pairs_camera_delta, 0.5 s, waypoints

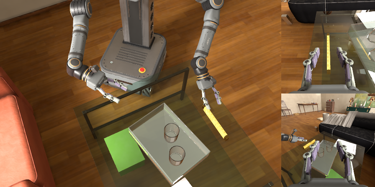R -88 0 1160, 86 50 -5, -47 76 -45, 56. L 382 54 1424, 37 92 15, -90 39 -20, 56. Camera 1387, -3 -52 -85

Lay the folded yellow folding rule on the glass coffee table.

done
